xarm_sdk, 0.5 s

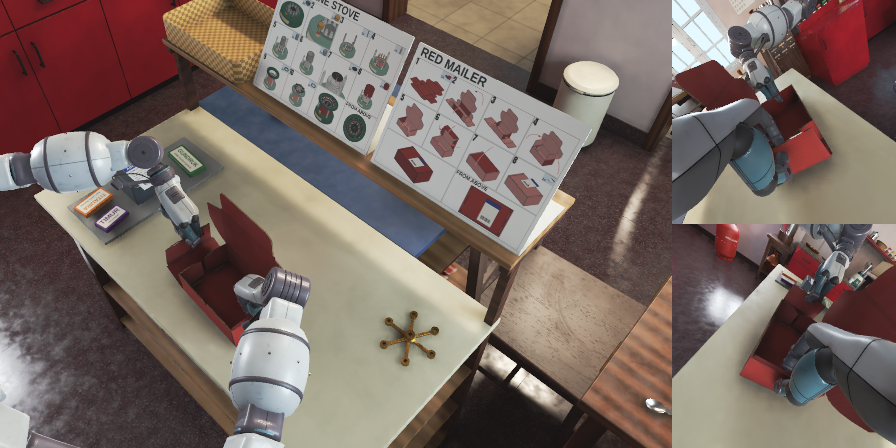R 605 -116 57, 0 0 -100, 13 99 0, 0, tips 25 46 152, 28 69 153, 9 56 79. L 626 161 90, 0 -14 -99, 1 99 -14, 0, tips 25 -47 132, 28 -68 135, 9 -56 79. Base. Camera 181 -788 1302, 47 45 -76, 69 -72 0
right.set_servo_cartesian([605.0, -116.2, 57.4, -179.9, 0.3, 172.7])
right.set_gripper_position(0)
right.move_thumb(24.8, 46.0, 152.3)
right.move_index(27.8, 69.4, 153.4)
right.move_middle(9.1, 55.8, 78.6)
left.set_servo_cartesian([625.6, 160.6, 90.2, -172.1, 0.0, 179.6])
left.set_gripper_position(0)
left.move_thumb(24.7, -46.9, 132.5)
left.move_index(28.0, -68.3, 134.8)
left.move_middle(8.5, -56.0, 78.7)
base.move(0.0, 0.0, 0.0)

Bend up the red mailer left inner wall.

right.set_servo_cartesian([604.9, -115.4, 56.1, -180.0, 0.2, 172.7])
right.move_thumb(31.6, 70.0, 142.4)
right.move_index(28.9, 47.9, 143.5)
right.move_middle(9.1, 55.9, 78.6)
left.set_servo_cartesian([622.5, 107.2, 119.9, -177.9, -0.3, 179.4])
left.move_thumb(24.5, -49.9, 131.3)
left.move_index(27.9, -65.9, 133.1)
left.move_middle(8.6, -56.1, 78.7)
base.move(0.0, -0.1, 0.0)
